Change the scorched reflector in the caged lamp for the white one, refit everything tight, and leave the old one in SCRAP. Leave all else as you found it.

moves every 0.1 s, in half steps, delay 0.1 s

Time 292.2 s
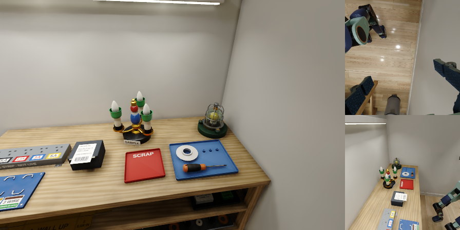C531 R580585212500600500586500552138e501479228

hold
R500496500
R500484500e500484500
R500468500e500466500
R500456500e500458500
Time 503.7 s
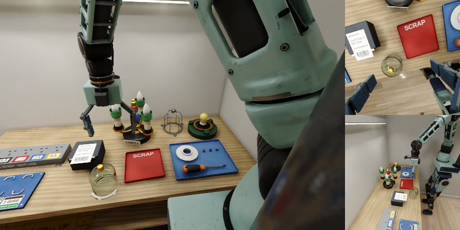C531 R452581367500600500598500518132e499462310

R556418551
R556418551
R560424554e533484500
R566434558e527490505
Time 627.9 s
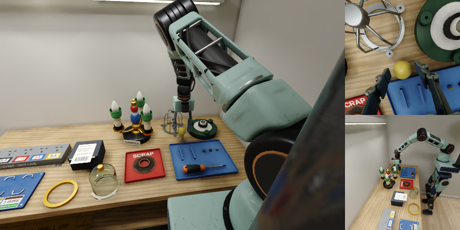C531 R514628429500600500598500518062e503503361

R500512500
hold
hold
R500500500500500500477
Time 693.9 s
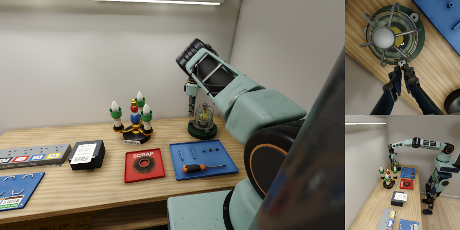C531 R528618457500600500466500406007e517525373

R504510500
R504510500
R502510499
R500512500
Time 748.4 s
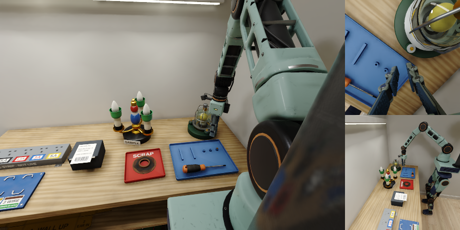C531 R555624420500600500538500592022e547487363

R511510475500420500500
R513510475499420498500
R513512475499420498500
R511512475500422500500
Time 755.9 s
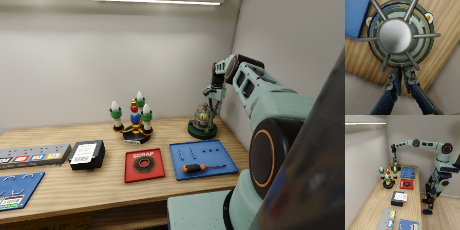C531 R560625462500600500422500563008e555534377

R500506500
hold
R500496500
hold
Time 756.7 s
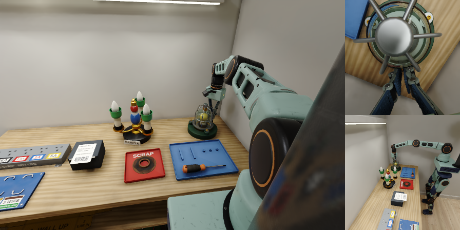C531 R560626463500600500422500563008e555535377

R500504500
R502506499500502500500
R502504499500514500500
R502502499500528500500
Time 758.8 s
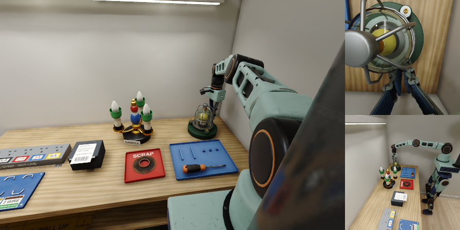C531 R560626462500600500452500588007e555535377

hold
R500500500500500500514
hold
hold
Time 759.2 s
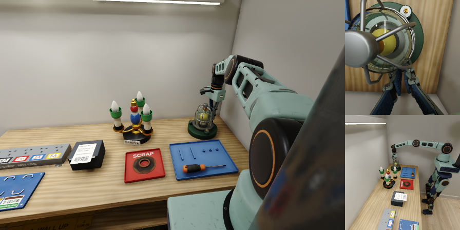C531 R560626462500600500452500588009e555534377

hold
R499496498
R499480498
R502458499500500500533
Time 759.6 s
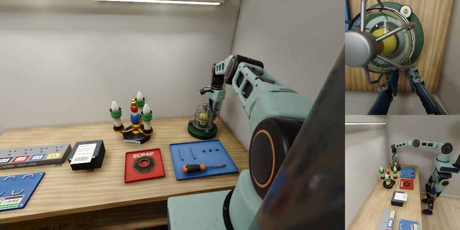C531 R560626462500600500452500588022e555534377

R502432499
R500410500499500498500
R499396498501502497500
R497390499501502497500
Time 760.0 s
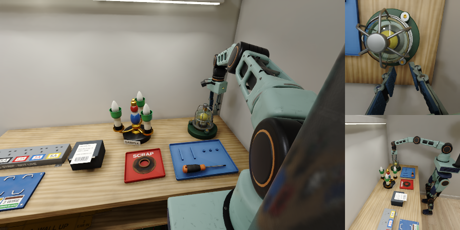C531 R560609462501600501452500588049e555519375

R498388495500502496500
R492396486501502493500
R482416466502504490500
R474436448503506488500
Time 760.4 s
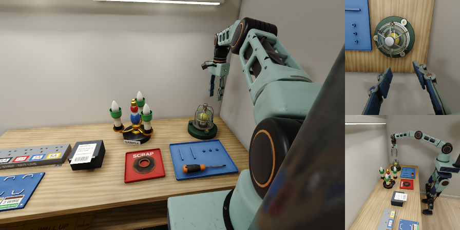C531 R560588461504600502454500589055e554508372

R464462431505508482500
R456484417506508480500
R450496404506508480500
R448500401505508478500
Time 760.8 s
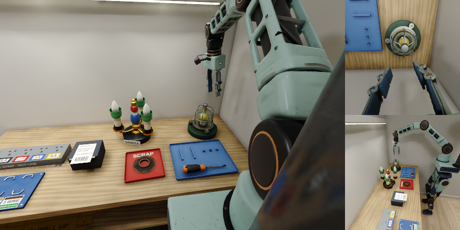C531 R551579444519598507459501591055e544477355

R447502399505510478500
R447502397505510478500
R448502396503510479500
R447502397503510479500
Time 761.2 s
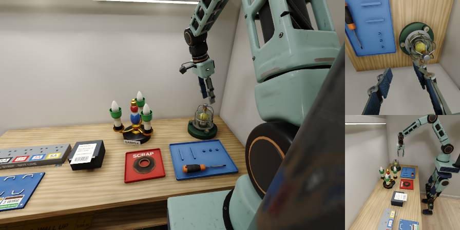C531 R541579425533594511465502594055e534467344

R448512401504510476500
R450526404504510476500
R453546411504510480500
R459566424503508483500
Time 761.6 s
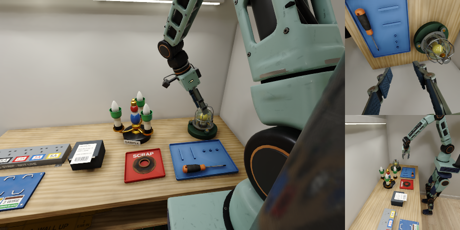C531 R529582400551585513473502596055e519463333

R466584434504506485500
R466592441503506488500
R467594442503506488500
R470594443503506488500
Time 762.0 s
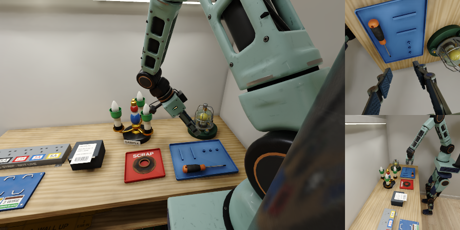C531 R522598388560579513477501597055e507470336

R472590447504506489500
R473584451504506489500
R480564461503504492500
R486542474
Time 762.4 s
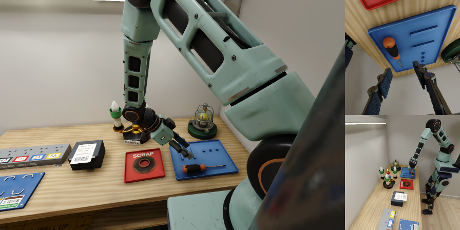C531 R516618376568572513482500598055e490486340

R493522485500500500500
hold
R498500501
hold
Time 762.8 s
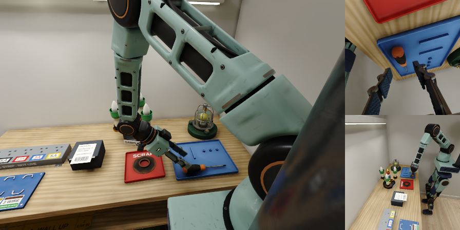C531 R514624372570570513482500598055e485492340

hold
R500500500
R501500497e484504485
R501500497499502498500e469506470
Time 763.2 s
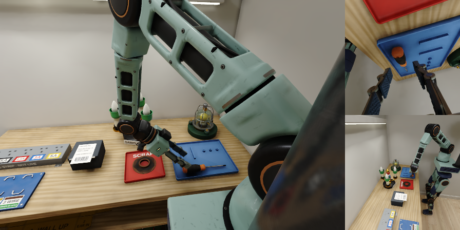C531 R514624372569571513482500598055e485491340

Re467506467
R499500503500500500500
R499500503e491502489
hold
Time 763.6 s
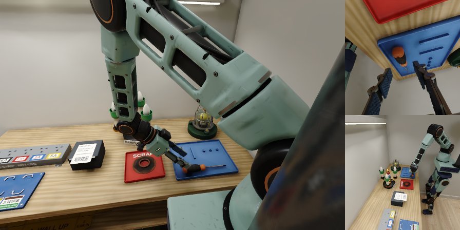C531 R514624372570571512483500599055e480492334

hold
hold
hold
Re481504478
Re466510458
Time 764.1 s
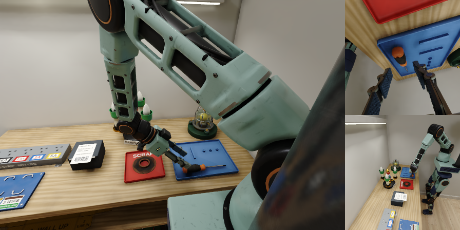C531 R514624372570571512483500599055e478493332

R499500498e464514455
Re465516457
R500500500e468516459
Re479512474
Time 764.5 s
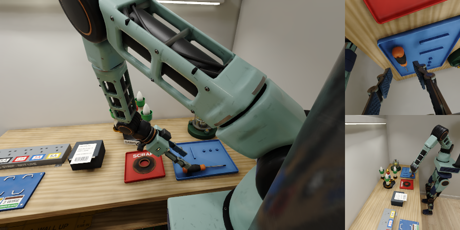C531 R514623372570570512483500599055e472495325

hold
hold
hold
R500502500
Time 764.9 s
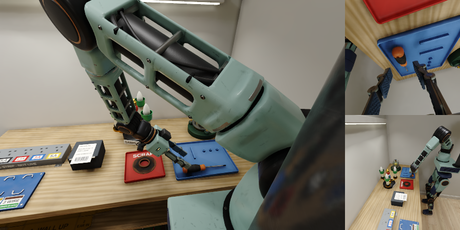C531 R514624372570570512483500599055e469497321

R504510500500498500500
R511522500
R517536499501496502500
R522544499501496502500
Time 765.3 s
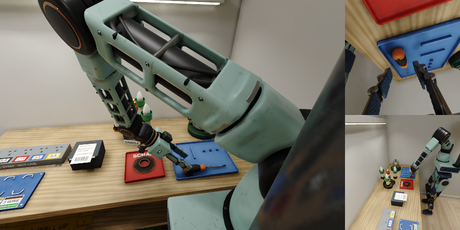C531 R516627372570571513482500598055e469499322

R520540500500496500500
R515532500
R510526502
R510520502
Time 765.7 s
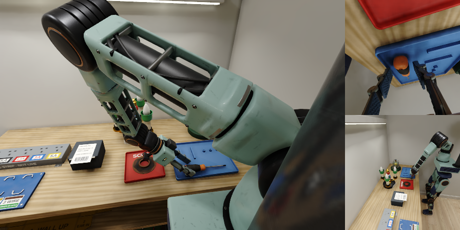C531 R520635372569571515479500598055e466505324

hold
R504510500501500502460
R500502500501500502460
R500500500500500500460
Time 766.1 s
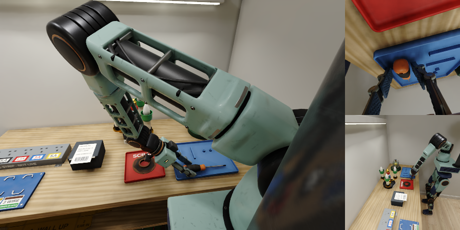C531 R520637372569571514480500598044e466508325

R500498500500500500460
R500498500500500500467
hold
R500500500
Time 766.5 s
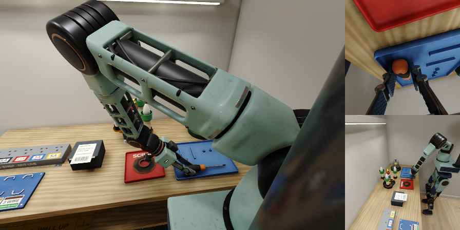C531 R521637372569571514480500598032e466508325

hold
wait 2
R500488500499500503500
R500474500499500507500
R503456501497500517500
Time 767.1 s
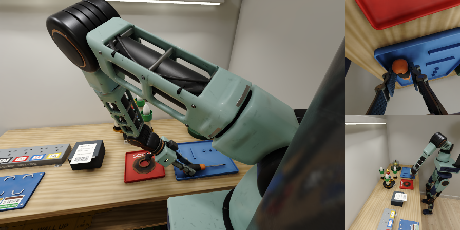C531 R520635372568572514479500598032e467506325

R505438502494500529500
R507424501489500544500
R509422500487502554500
R509434500487502550500e659386522
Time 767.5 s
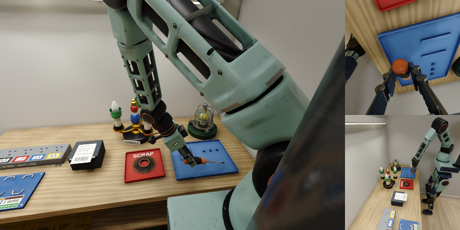C531 R521622372546588510479500598032e483483329

R508446503491500544500
R505454502491500539500
R505460502491500537500
R505464502492500536500
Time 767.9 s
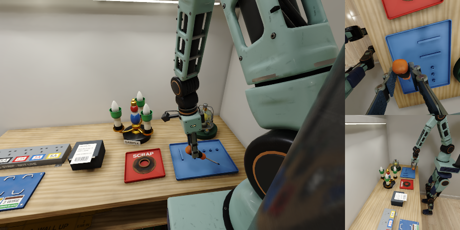C531 R523610372515599503479500598032e516463332

R504468500492500536500
R504470500492500536500
R505472502491500539500
R505474502490500542500
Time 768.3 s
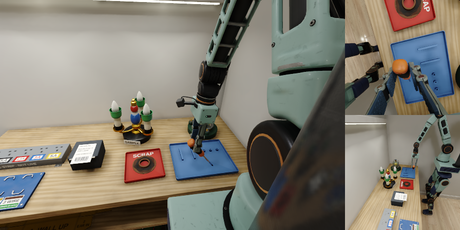C531 R524603373487599498479500598032e541458331

R505476502489500544500
R504480500489500553500
R505484502488500556500
R506490504490500551500
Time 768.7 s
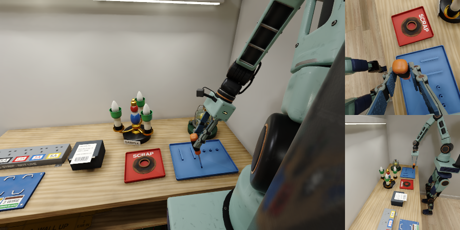C531 R525597373449585489479500598032e569464333

R503498501492500536500
R500510500498500519500
R500514500
hold
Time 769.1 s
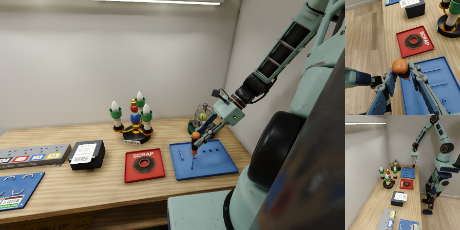C531 R526598373435574486479500598032e580471337

R499502498
R499502498498500501500
hold
hold
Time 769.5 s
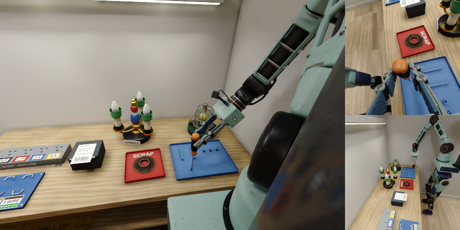C531 R526599373434574486479500598032e581472338

hold
R500502500
R500506500
R500508500
R500510500502500495500
R498512501502502481500
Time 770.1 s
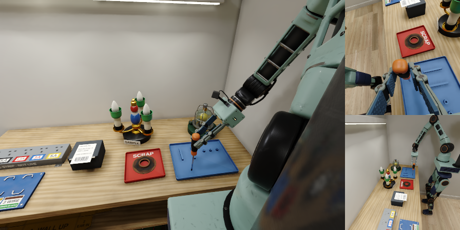C531 R526599373434574486479500598032e580472338

R498512501506502469500
R500512500508500464500
R500512500506500464500
R500512500504502465500
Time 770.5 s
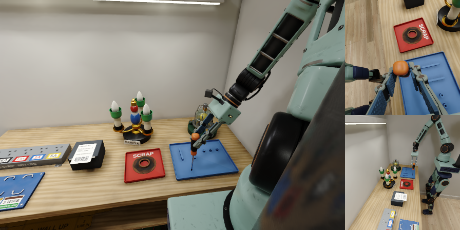C531 R525599373450586491479499598032e567463334

R499510498504502465500
R498510496504500465500
R498510496504500465500
R498512496504500465500
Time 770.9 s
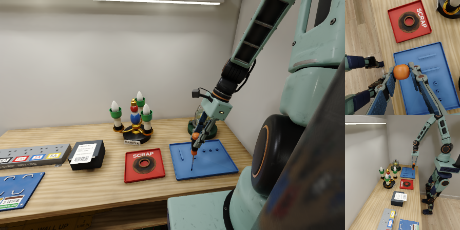C531 R525599373469595495480499598032e556459330

R498512496504500465500
R498512496504500465500
R498510496502500471500
R500510496501502482500
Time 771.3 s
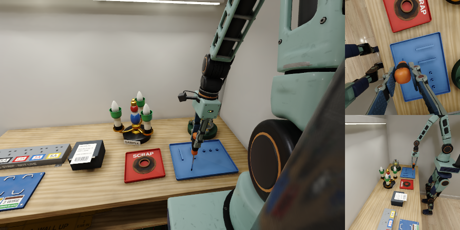C531 R524599373494600500479498598031e539456326

hold
R505510498498500496500
hold
R504504498
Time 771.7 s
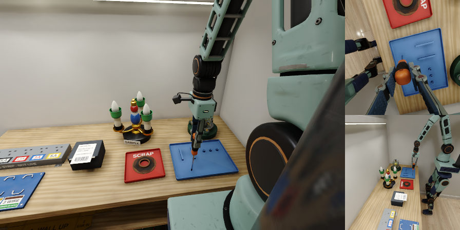C531 R524599373498600501480499598031e538455326

R504492498
R507476501
R512458512499496498500
R531456525500492500500
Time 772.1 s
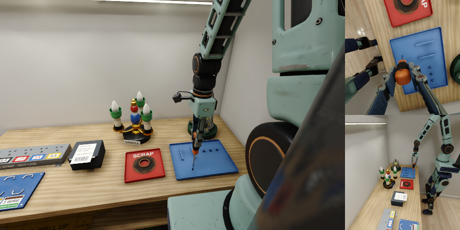C531 R525597373500600500480500598031e538455324

R556470547500486500500
R575484563500480500500
R585490571502478499500
R588488572502478499500
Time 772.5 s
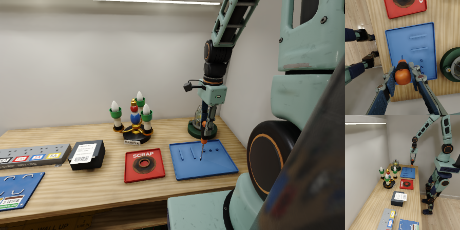C531 R536590383500600500470500595031e543454324

R588488572501476497500
R584488574501476497500
R579488578502476499500
R568486588502476499500
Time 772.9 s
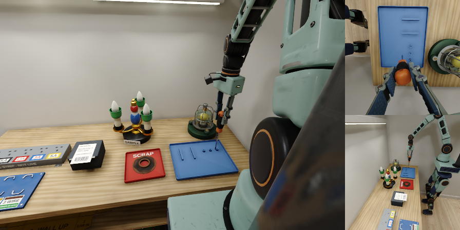C531 R554587399500600500453500588031e551459333

R547486599502476499500
R526486609504476498500
R507488613504476498500
R497488614502476499500
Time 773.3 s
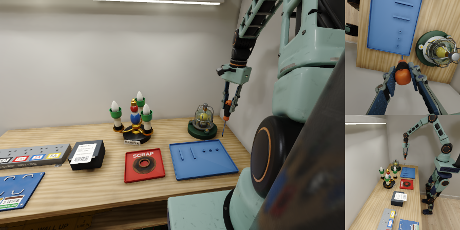C531 R565584423500600500436500577031e558472349

R492488613502478499500
R491486612504478498500
R493488600504480500500
R492490589504484500500
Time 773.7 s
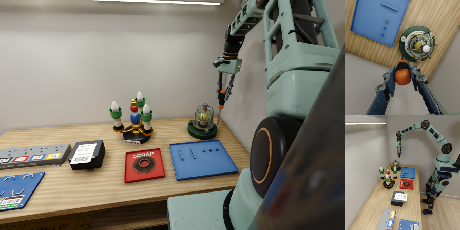C531 R564582444500600499425501566031e558486361

R493494576504486500500
R491498557502488499500
R488504532502492499500
R486510508
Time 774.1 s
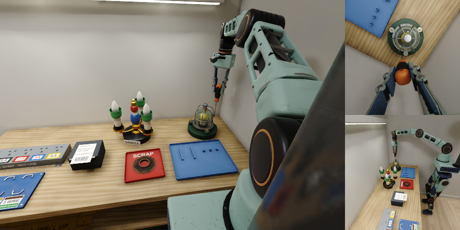C531 R562581461500600500417500556031e555511373

R490506498
R495502498
hold
hold
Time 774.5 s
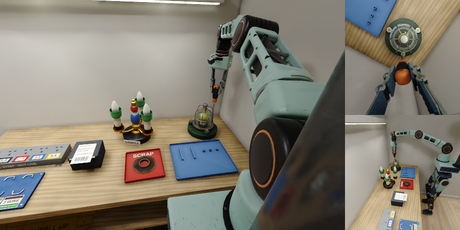C531 R560583461500600501417500556031e554509373

hold
hold
R499510503
R497518503
